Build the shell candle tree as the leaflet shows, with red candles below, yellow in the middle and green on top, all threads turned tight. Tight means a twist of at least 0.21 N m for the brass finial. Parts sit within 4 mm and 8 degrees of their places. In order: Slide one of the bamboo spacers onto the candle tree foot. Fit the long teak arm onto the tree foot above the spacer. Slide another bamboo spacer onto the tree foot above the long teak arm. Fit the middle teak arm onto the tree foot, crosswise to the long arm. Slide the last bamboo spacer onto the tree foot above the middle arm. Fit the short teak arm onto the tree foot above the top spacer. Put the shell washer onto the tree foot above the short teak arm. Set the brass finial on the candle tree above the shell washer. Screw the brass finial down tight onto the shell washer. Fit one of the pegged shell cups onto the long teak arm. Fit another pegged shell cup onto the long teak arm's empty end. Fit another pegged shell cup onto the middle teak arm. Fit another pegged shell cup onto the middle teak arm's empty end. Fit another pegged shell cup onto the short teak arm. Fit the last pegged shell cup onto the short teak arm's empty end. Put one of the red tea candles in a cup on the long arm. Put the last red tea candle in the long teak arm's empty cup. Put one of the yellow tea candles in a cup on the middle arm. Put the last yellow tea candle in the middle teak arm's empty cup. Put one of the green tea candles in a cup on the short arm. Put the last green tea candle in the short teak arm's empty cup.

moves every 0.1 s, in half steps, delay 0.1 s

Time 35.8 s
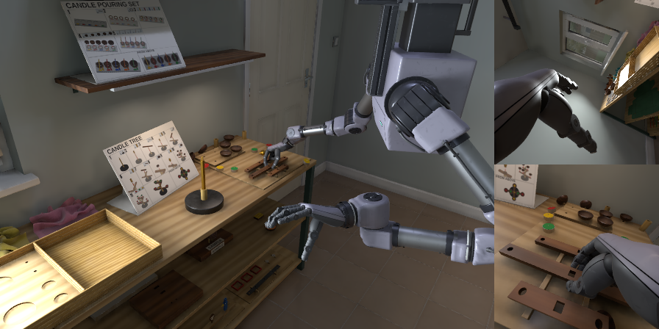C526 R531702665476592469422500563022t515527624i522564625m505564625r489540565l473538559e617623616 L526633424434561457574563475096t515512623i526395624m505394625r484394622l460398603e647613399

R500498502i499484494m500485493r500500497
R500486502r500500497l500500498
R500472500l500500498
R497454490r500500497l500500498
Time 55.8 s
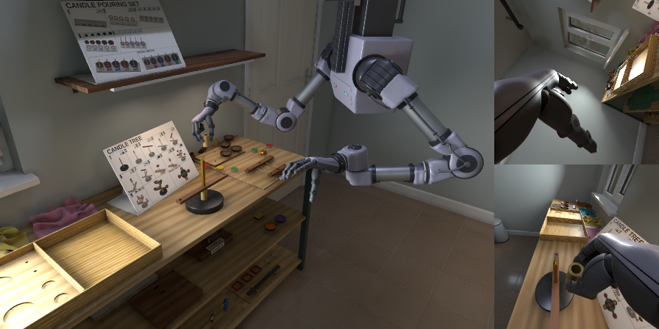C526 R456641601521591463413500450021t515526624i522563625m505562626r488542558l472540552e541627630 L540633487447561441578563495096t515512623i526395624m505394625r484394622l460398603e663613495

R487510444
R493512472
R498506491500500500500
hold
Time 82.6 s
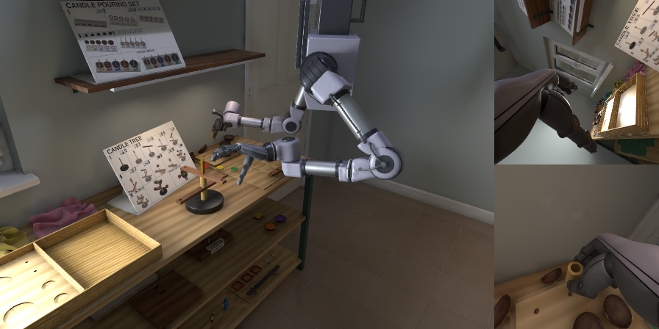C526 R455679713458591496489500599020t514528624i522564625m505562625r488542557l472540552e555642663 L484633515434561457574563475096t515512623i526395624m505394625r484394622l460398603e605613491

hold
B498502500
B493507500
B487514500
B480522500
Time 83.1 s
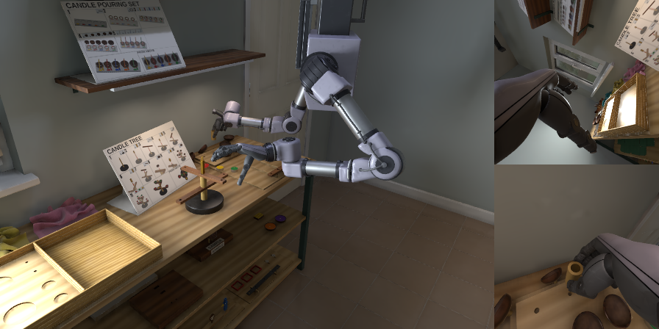C526 R456678713458591496489500599020t514528624i522564625m505562625r488542557l472540552e556642662 L485633515434561457574563475096t515512623i526395624m505394625r484394622l460398603e606613490

B474530501
Rt502507499m500498499 B469536501
B464541500
B460544500
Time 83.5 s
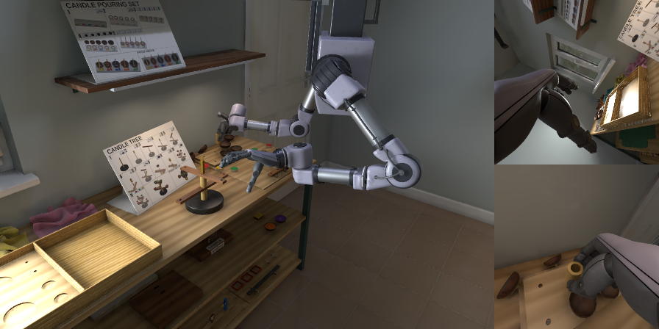C526 R464678699458591496489500599020t514528624i522564625m505562625r488542557l472540552e564642648 L494633501434561457574563475096t515512623i526395624m505394625r484394622l460398603e615613476

B457549500
B455551500
B454552500
B455550501
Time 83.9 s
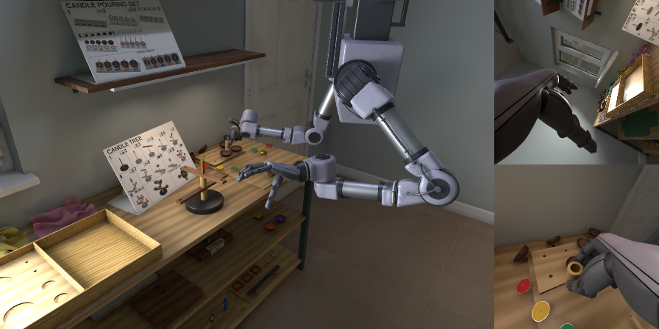C526 R479678675458591496489500599020t515528624i522564625m505562625r488542557l472540552e579642625 L508633477434561457574563475096t515512623i526395624m505394625r484394622l460398603e630613453

B457549501
B460545500
B463541500
B467537500
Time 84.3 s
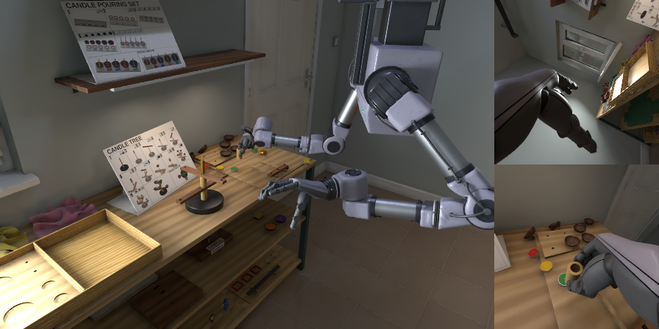C526 R494679651458591495489500599020t515528624i522564625m505562625r488542557l472540552e594642601 L524633453434561457574562475096t515512623i526395624m505394625r484394622l460398603e645613429

B473531500
B479524500
B485517501
B491510501
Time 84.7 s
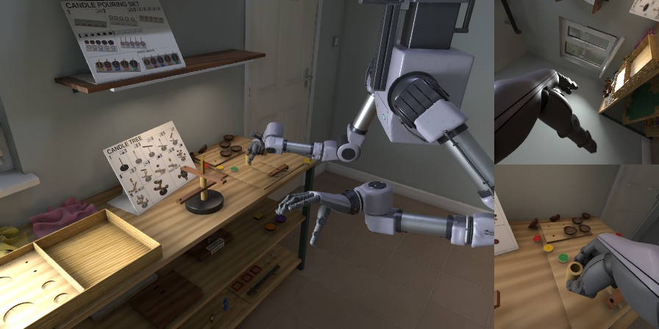C526 R504679635458591496489500599020t515528624i522564625m505562625r488542557l472540552e604642585 L534633437434561457574562475096t515512623i526395624m505394625r484394622l460398603e655613413

hold
hold
hold
hold
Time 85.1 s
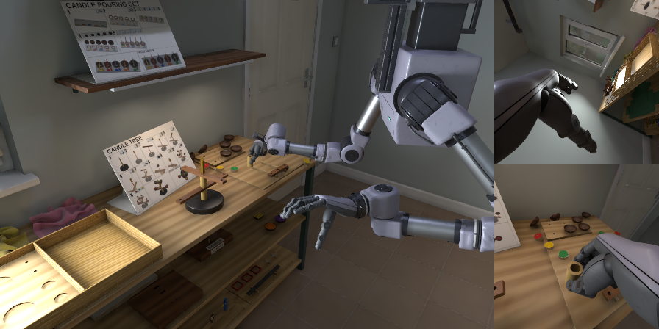C526 R506679633458591496489500599020t515528624i522564625m505562625r488542557l472540552e606642582 L536633435434561457574563475096t515512623i526395624m505394625r484394622l460398603e657613411

Rt500507498m500499500
hold
hold
R487486489500498500500
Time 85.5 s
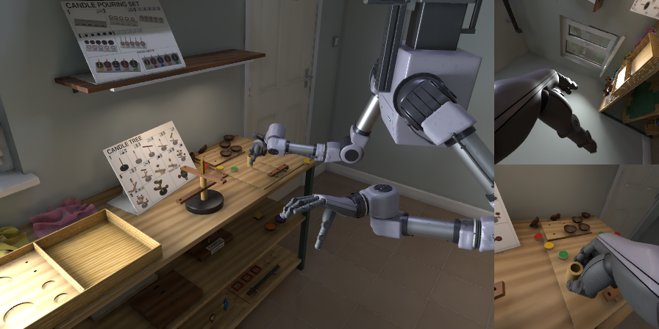C526 R506679633458591496489500599020t515528624i522564625m505563625r488542557l472540552e606642583 L536633435434561457574563475096t515512623i526395624m505394625r484394622l460398603e657613411

R473470473500494500500
R454454458500482500500
R443448449500472500500
R437440443500466500500
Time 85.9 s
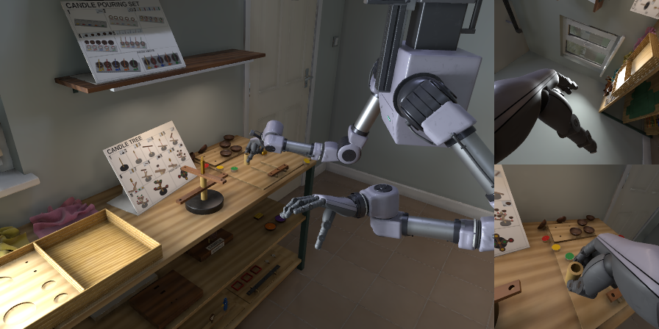C526 R500673627459591493482500598020t514528624i522564625m505563625r488542557l472540552e602641580 L536633435434561456574563475096t515512623i526395624m505394625r484394622l460398603e657613411

R435438439500464500500
R435438441500462500500
R433438439500462500500
R433440441500464500500
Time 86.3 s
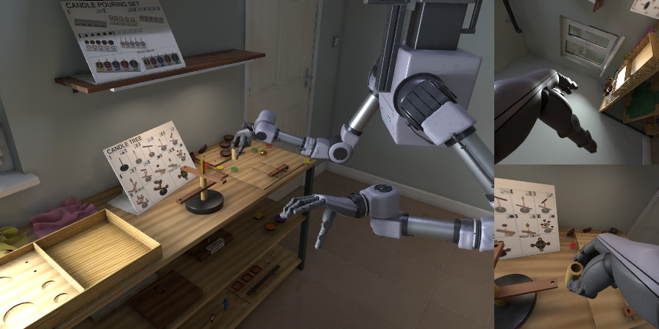C526 R487660614462591483457499590020t514528624i522564625m505563625r488542557l472540552e591638575 L536633435434561456574563475096t515512623i526395624m505394625r484394622l460398603e657613411

R433442439500464500500
R431444438498462500500
R431448438498464500500
R431456440500468500500
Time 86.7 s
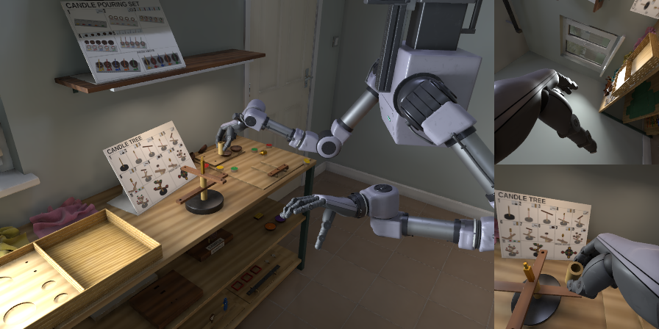C526 R472648601468591473434500576020t514528624i522564625m505563625r488542557l472540552e577630571 L536633435434561456574563475096t515512623i526395624m505394625r484394622l460398603e657613411

R437468443500472500500
R456490458500482502500
R475508477
R491512490
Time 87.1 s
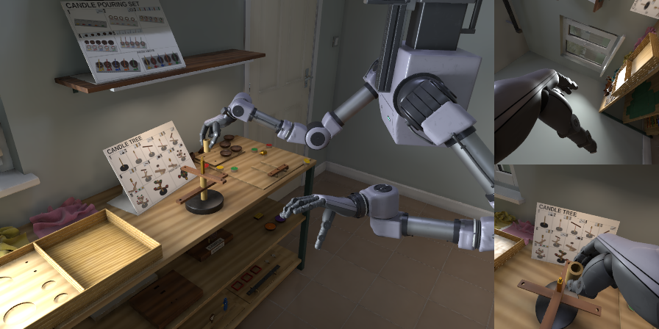C526 R459641589474591468421499561020t514528624i522564625m505563625r488542557l472540552e566622568 L536633435434561456574563475096t515512623i526395624m505394625r484394622l460398603e657613411

R498504498498500500500
hold
hold
R491506488504500502500
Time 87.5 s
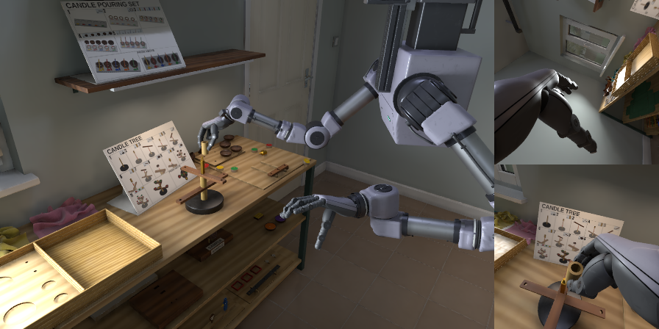C526 R458642588475591467420500560020t514528624i522564625m505563625r488542557l472540552e566621568 L536633435434561457574563475096t515512623i526395624m505394625r484394622l460398603e657613411

R483514477508500502500
R485520481506500502500
R494526492
R500530500
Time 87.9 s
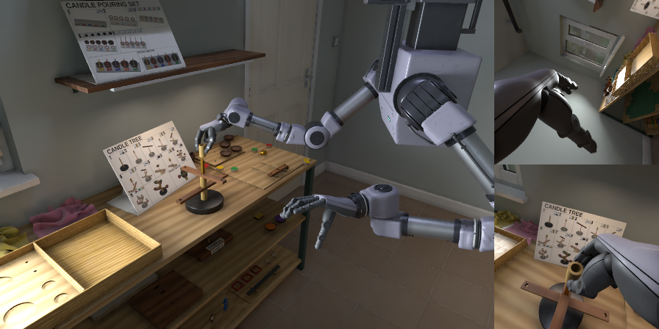C526 R455645585474592470420497560020t514528624i522564625m505563625r488542557l472540552e565620565 L536633434434561456574563475096t515512623i526395624m505394625r484394622l460398603e657613411

R500528500
R500534500
R500544500
R502552500
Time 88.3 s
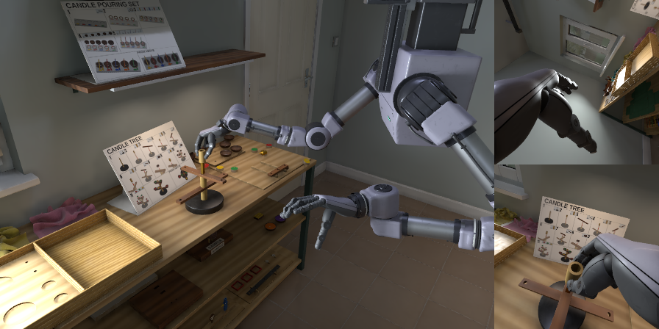C526 R455652585474592470420497560020t514528624i522564625m505563625r488542557l472540552e566621565 L536633435434561457574563475096t515512623i526395624m505394625r484394622l460398603e657613411

R500554500
R500542500t502506499i500495499m500498499
R500526500
R500512502
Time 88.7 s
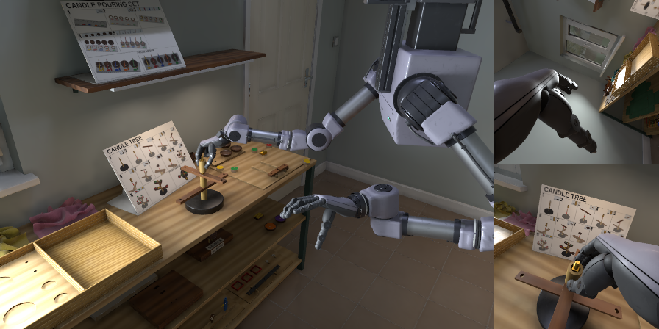C526 R455662585474592470420497560020t514528624i522564626m505563625r488542557l472540552e567622566 L536633435434561456574562475096t515512623i526395624m505394625r484394622l460398603e657613411

hold
R500500500
hold
Rt500505499i500496499
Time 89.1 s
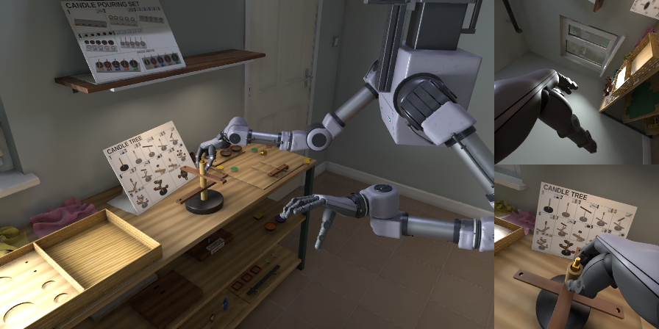C526 R455664585473592470420496560021t515528624i522564626m505562625r488542557l472540552e567622566 L536633435434561457574563475096t515512623i526395624m505394625r484394622l460398603e657613411

Rt500502500i500499500m500499500
Rt500499500i500501500m500501500
hold
Rt500499500i500501500m500501500
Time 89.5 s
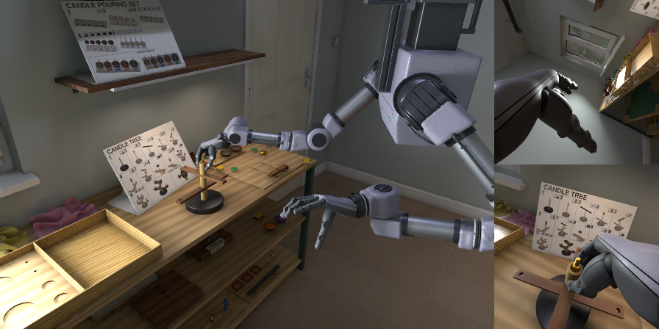C526 R455664585473592470420496560022t515527625i522565626m505563625r488542557l472540552e567622566 L536633435434561457574563475096t515512623i526395624m505394625r484394622l460398603e657613411

Rt500499500i500501500m500502500
Rt500497500i500503500m500504500
Rt500494500i501507500m500508500r500499503l500499502
Rt500496500r500499505l500499504
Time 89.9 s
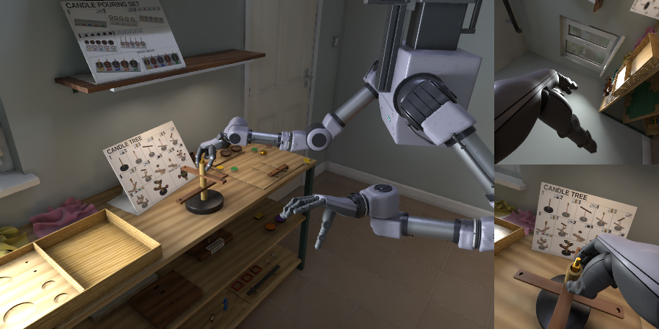C526 R455664585473592470420496560025t515525624i522567626m505565625r488542557l472540552e567622566 L536633435434561457574563475096t515512623i526395624m505394625r484394622l460398603e657613411

Rr500499505l500499505
Rr500499505l500499505
Rm500501500r500499504l500499504
hold
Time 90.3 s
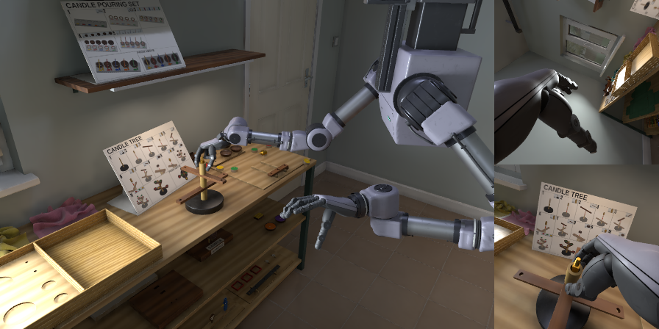C526 R455664585473592470420496560036t515521624i523573626m505572625r489541563l473538557e567622566 L536633435434561457574563475096t515512623i526395624m505394625r484394622l460398603e657613411

hold
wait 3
R500502502
hold
hold
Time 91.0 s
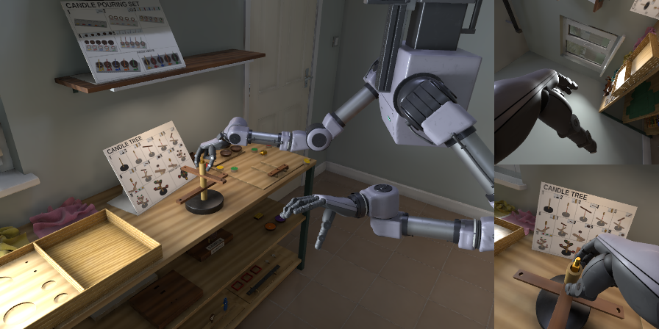C526 R455664585473592470420497560036t515521624i523573626m505572625r489540566l473538559e567622566 L536633435434561457574563475096t515512623i526395624m505394625r484394622l460398603e657613411

hold
R509492514t500501500i500499499m500499500
R521484527
R530478540502500500500i500499500
R536478546
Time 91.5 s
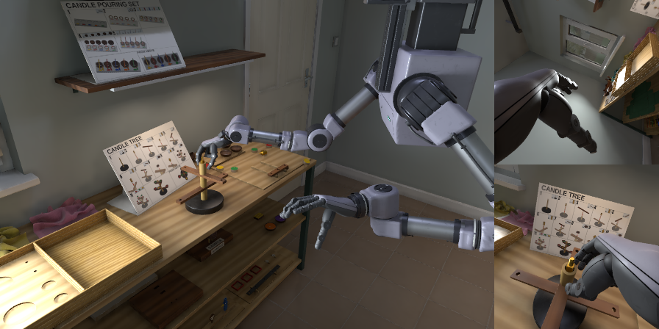C526 R457662588473592470420496560035t515522624i523572625m505572625r489540566l473538559e569624567 L536633435434561457574563475096t515512623i526395624m505394625r484394622l460398603e657613411

R551484555
R565496563
R576506570498502498500
R580512570
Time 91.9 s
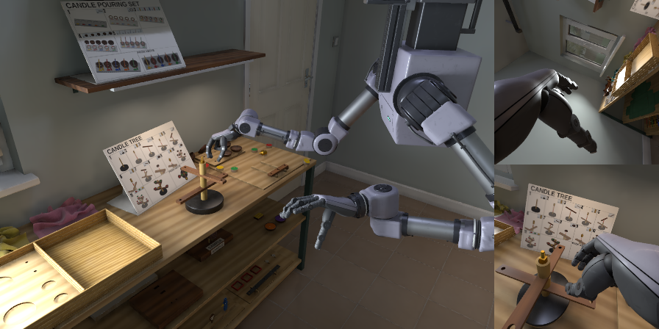C526 R468659599473592471420496560034t515522624i523572626m505571625r489540566l473538559e577630574 L536633435434561457574563475096t515512623i526395624m505394625r484394622l460398603e657613411

R580516570
R582518568
R580520566500500498500
R582522568
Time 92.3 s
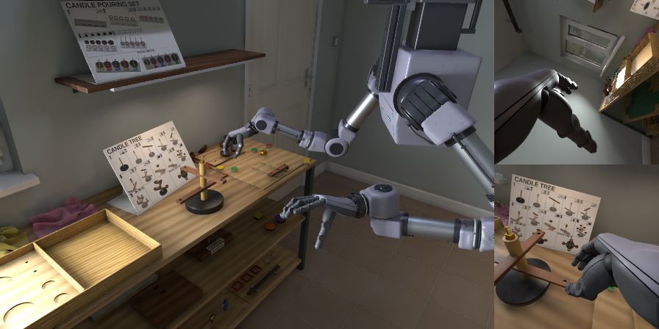C526 R485662614473592471421497561034t515522624i523572626m505571625r489540566l473538559e593637587 L536633435434561457574562475096t515512623i526395624m505394625r484394622l460398603e657613411

R582522568498502498500
R582524568
R582526566
R581528564
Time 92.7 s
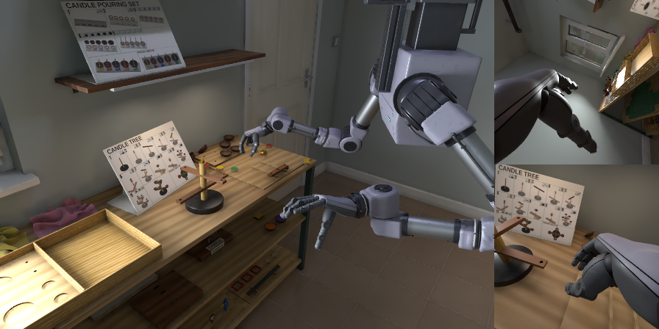C526 R503667629474592470422498562034t515522624i523572626m505571625r489540566l473538559e612638602 L536633435434561457574562475096t515512623i526395624m505394625r484394622l460398603e657613411

R581530564
R578530564500502498500
R580532564498502498500
R579532562
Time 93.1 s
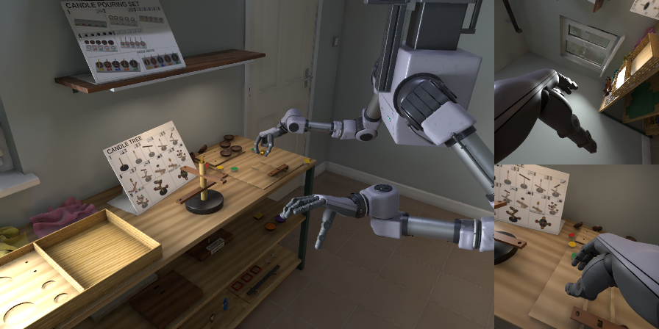C526 R521673643475592471422499562034t515522624i523572626m505571625r489540566l473538559e631630618 L536633435434561457574562475096t515512623i526395624m505394625r484394622l460398603e657613411

R581536564
R579540562500502498500
R573544556
R563546547
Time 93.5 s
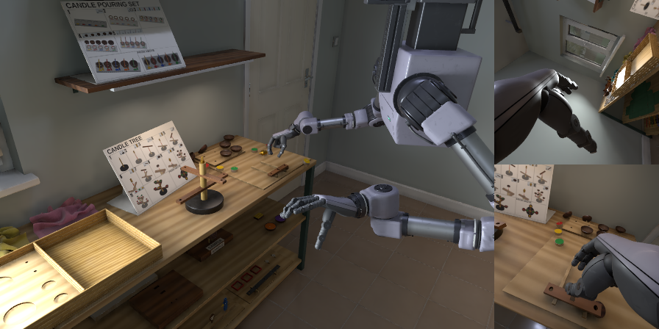C526 R538681656475592470422500563034t515522624i523572626m505571625r489540566l473538559e645619629 L536633435434561457574562475096t515512623i526395624m505394625r484394622l460398603e657613411

R540542528
R519534511
R506520502
hold
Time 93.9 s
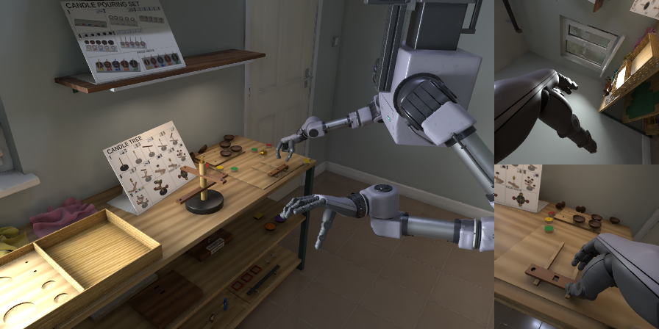C526 R547690663475592470422500563034t515522624i523572626m505571625r489540566l473538559e648616630 L536633435434561457574562475096t515512623i526395624m505394625r484394622l460398603e657613411

hold
hold
R489512489
R481524479
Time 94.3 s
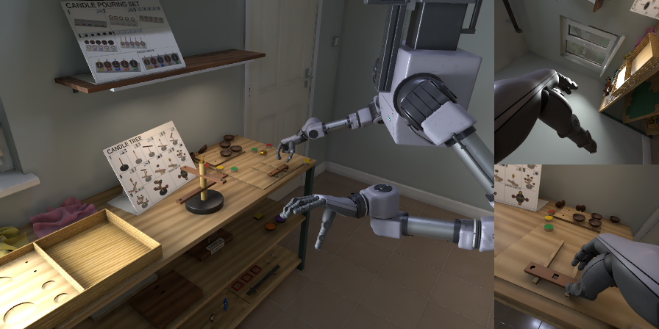C526 R547691663475592470422500563034t515522624i523572626m505571625r489540566l473538559e648617630 L536633435434561457574563475096t515512623i526395624m505394625r484394622l460398603e657613411

R477538473
R479544477
R485540481
R491530488500500500500
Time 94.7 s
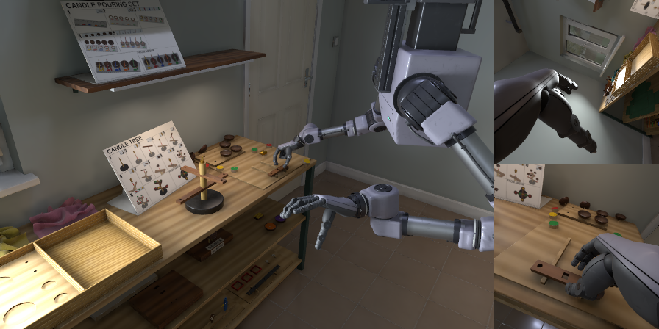C526 R543698658475592470422500563034t515522624i523572626m505571625r489540566l473538559e643625623 L536633435434561456574562475096t515512623i526395624m505394625r484394622l460398603e657613411

R496516496
R498506498
hold
hold
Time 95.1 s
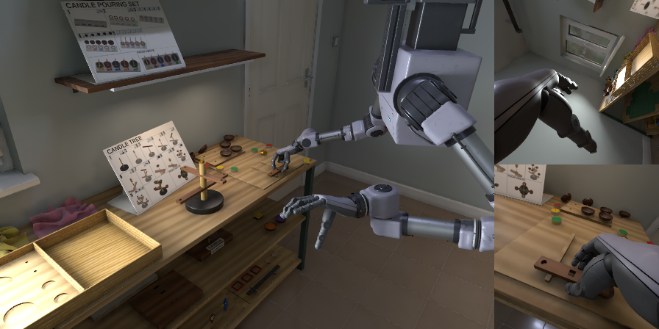C526 R542702656475592470422500563034t515522624i523572626m505571625r489540566l473538559e640628620 L536633435434561456574563475096t515512623i526395624m505394625r484394622l460398603e657613411

Rt500502500i500497500m500499500
Rt500505500i499494500m500496500
Rt500505500m500496500
Rt500505500i499494500m500495500
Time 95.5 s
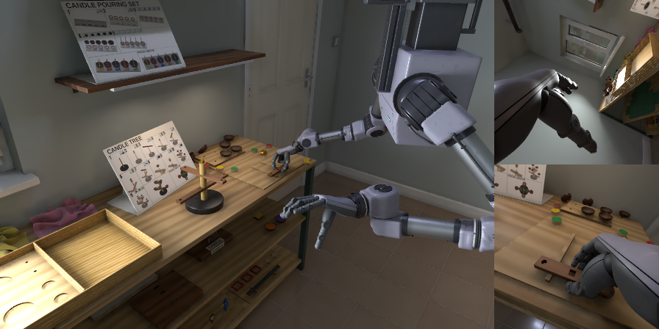C526 R542702656475592470422500563028t515525624i522568626m505569625r489540566l473538559e640628620 L536633435434561457574563475096t515512623i526395624m505394625r484394622l460398603e657613411

Rt500505500i499494500m500495500
Rt500500499i500498500
Rt500501499i500497499m500500501
Rt501514496i499492497m500496498r500500499l500500499
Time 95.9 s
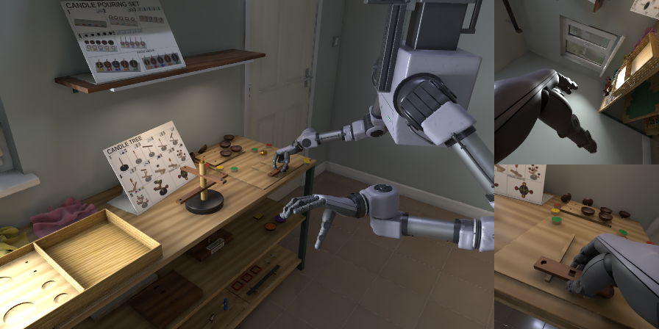C526 R542702656475592470422500563024t515526625i522565626m505565625r489540566l473538559e640628620 L536633435434561457574563475096t515512623i526395624m505394625r484394622l460398603e657613411

Rt503526492i499486496m500490496r500500497l500500497
Rt504534487i499483494m500485493
R500498500i499482494r500500497
R500488500r500500497l500500498
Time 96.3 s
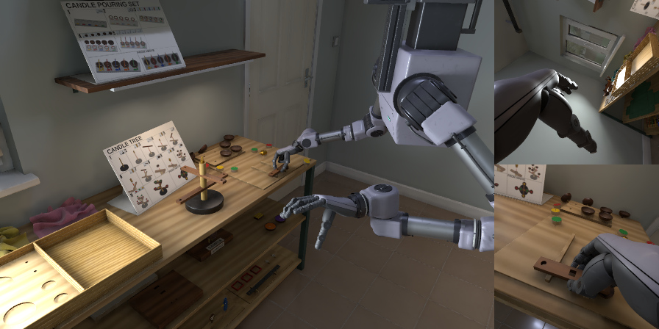C526 R542702656475592470422500563020t514529624i522564626m505564625r489540563l473538557e640628620 L536633435434561457574563475096t515512623i526395624m505394625r484394622l460398603e657613411

R500474500l500500498
R496456498r500500497l500500498
R487442491r500501497l500501498
R471430478
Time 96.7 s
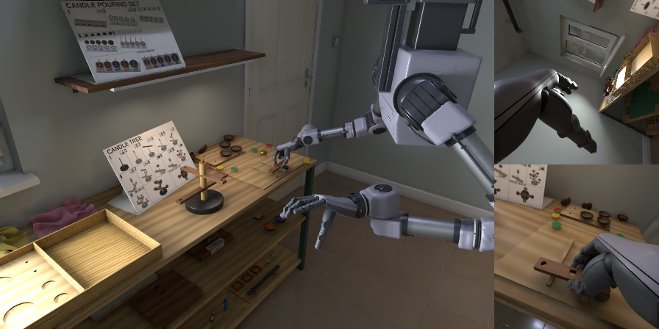C526 R541695656475592470423500563020t514529624i522564626m505565625r489540559l473538554e643626622 L536633435434561457574563475096t515512623i526395624m505394625r484394622l460398603e657613411

R456424464r500501498l500501498
R446424455498498500500
R439426449
R435430447t506531487r500501499l500501499
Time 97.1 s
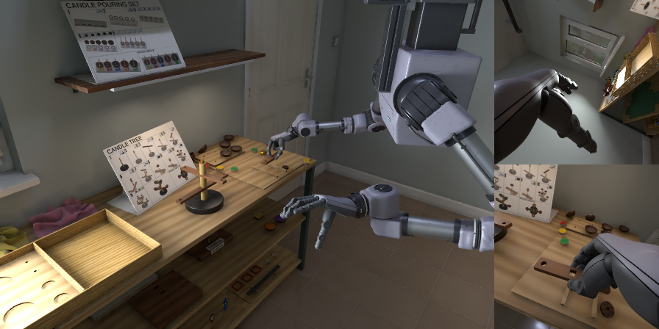C526 R531679648476592470422500563020t514529624i522564626m505565625r488541557l473539552e642624624 L536633435434561456574562475096t515512623i526395624m505394625r484394622l460398603e657613411

R435436447500498500500
R435440445
R433440443
R431444442500498500500
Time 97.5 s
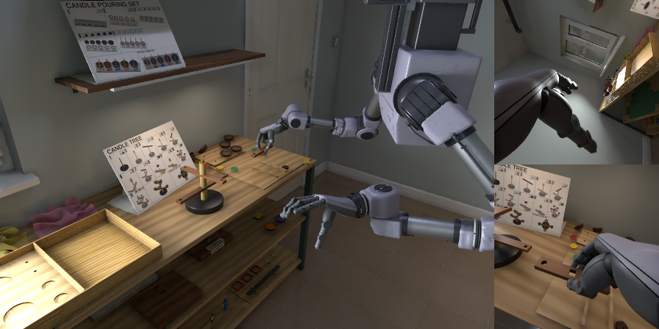C526 R518665636476592469422500562020t515529624i522564626m505564625r488542556l472540551e630631618 L536633435434561456574563475096t515512623i526395624m505394625r484394622l460398603e657613411

R427446440
R427450440t504531488i498481493r500501499l500501499
R425452438
R425458438500498500500
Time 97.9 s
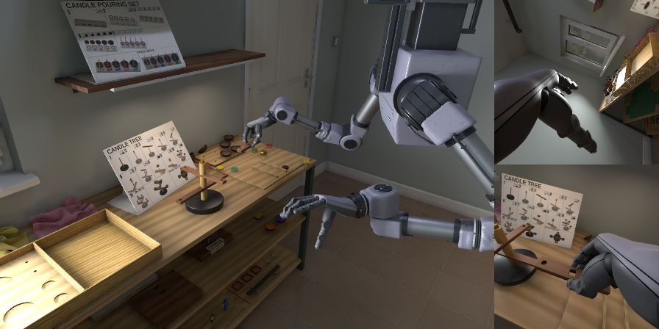C526 R502654624476592469421500562020t515529624i522564626m505564625r488543556l472540551e611637604 L536633435434561456574563475096t515512623i526395624m505394625r484394622l460398603e657613411

R425462438
R422464436
R422468436
R422474436
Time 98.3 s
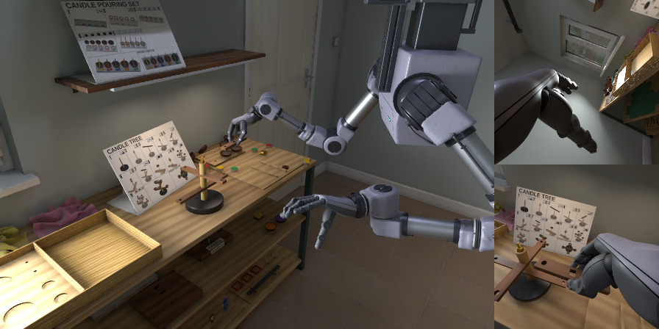C526 R486646610476592469421500561020t515529624i522564626m505564625r488543555l472541550e590635588 L536633435434561456574563475096t515512623i526395624m505394625r484394622l460398603e657613411

R422480434
R420488434500498500500
R422494434
R424504436
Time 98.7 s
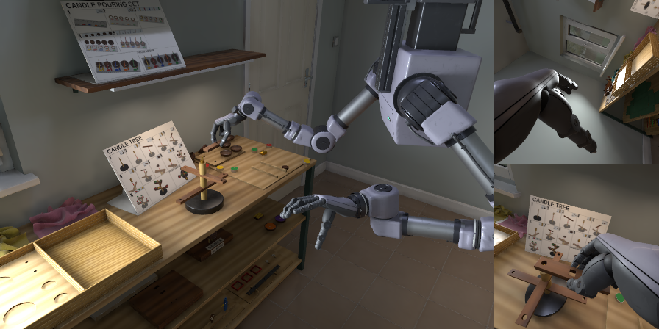C526 R469642596477592468420501560020t515529624i522564626m505564625r488543555l472541550e574628574 L536633435434561456574563475096t515512623i526395624m505394625r484394622l460398603e657613411

R433516443
R456524462
R477524481
R492518494
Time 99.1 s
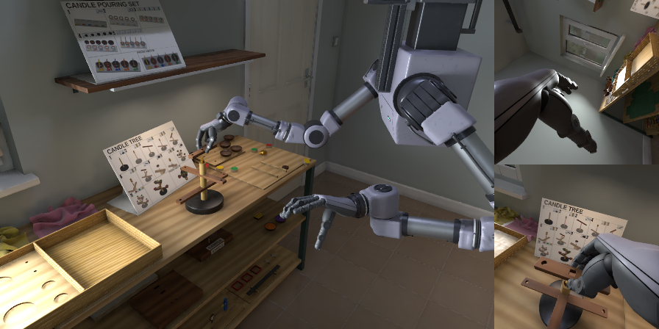C526 R456645585477592468420501560020t515529624i522564626m505564625r488543555l472541550e564619566 L536633435434561456574563475096t515512623i526395624m505394625r484394622l460398603e657613411

hold
hold
hold
R502510502500500502500
R502520504500502504500
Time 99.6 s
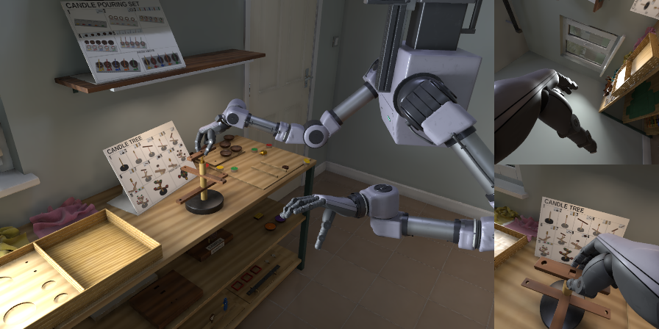C526 R456647585477592468420500560020t515529624i522564626m505564625r488543555l472541550e564619566 L536633435434561457574563475096t515512623i526395624m505394625r484394622l460398603e657613411

R502524504500502504500
R502524502500502504500
R500522502500502504500
R502518502500500504500
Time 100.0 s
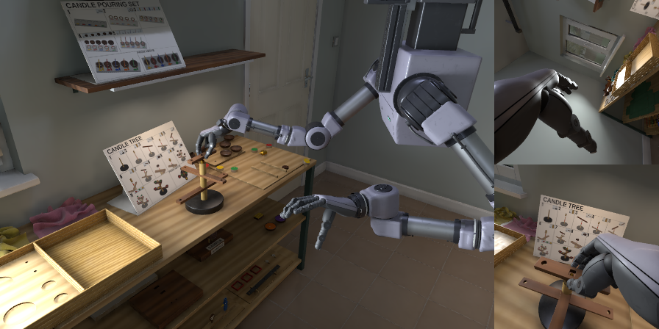C526 R456651585474591469421498561020t515529624i522564626m505564625r488543555l472541550e566621566 L536633435434561457574563475096t515512623i526395624m505394625r484394622l460398603e657613411

R502514500
R500512500
hold
hold
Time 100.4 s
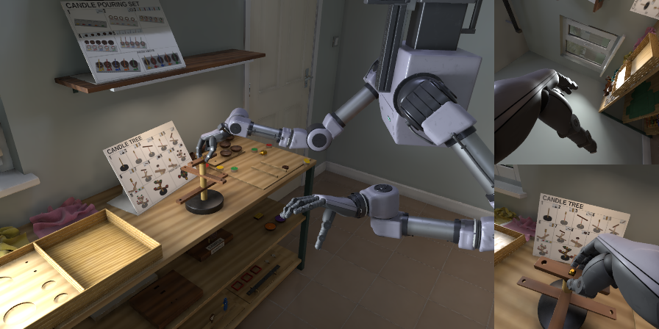C526 R456655585472591469421497561020t515529624i522564626m505564625r488543555l472541550e567622566 L536633435434561457574562475096t515512623i526395624m505394625r484394622l460398603e657613411

hold
R500506502500496500500
R500512502500494500500
R500510502500496500500
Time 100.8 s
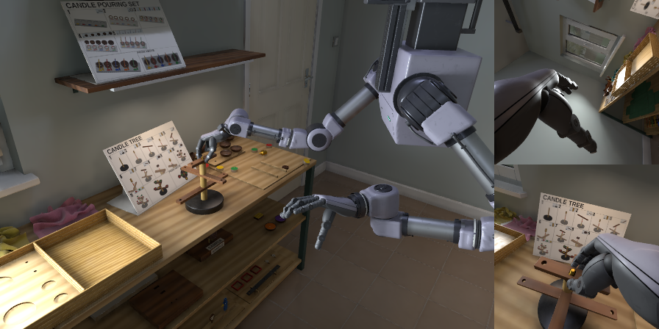C526 R456655585473591468420497560020t515529624i522564626m505564625r488543555l472541550e567622566 L536633435434561456574563475096t515512623i526395624m505394625r484394622l460398603e657613411

R500504502500498500500
hold
hold
Rt501516495i499490497m500493497
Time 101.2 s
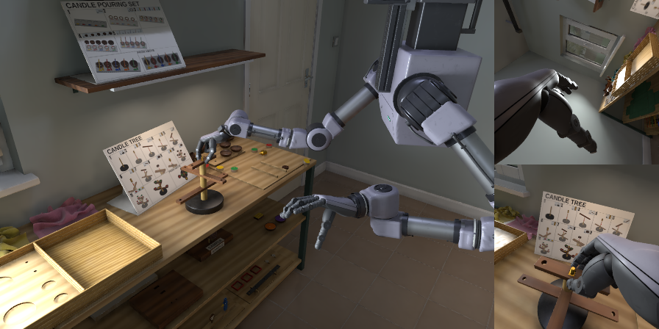C526 R456657586473591468419497558020t515529624i522564626m505564625r488543555l472541550e567622567 L536633435434561456574563475096t515512623i526395624m505394625r484394622l460398603e657613411

Rt499500500i500499500m500499500
Rt500499500i500501500m500501500
hold
Rt500500499i500501500m500501500
Ri500501500m500501500
Rt500496500i500505500m500505500r500500501
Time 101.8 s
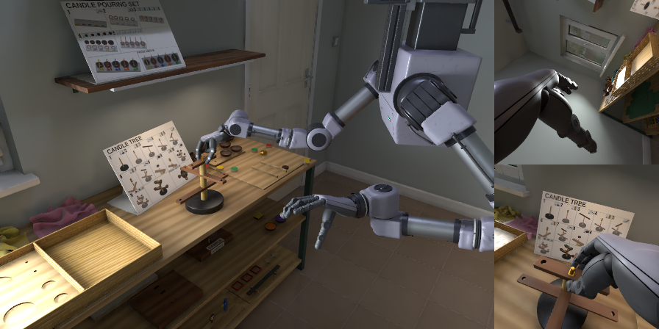C526 R456657586473591468419497559025t515526624i522566626m505566625r488543555l472541550e567622567 L536633435434561457574563475096t515512623i526395624m505394625r484394622l460398603e657613411

Rt500494500i501507499m500507500r500498505l500498504
Rt500495500i500505499m500505500r500499505l501497505
Rt500498500m500502500r500499505l500499505
Rt500501500m500499500r500499505l500499505
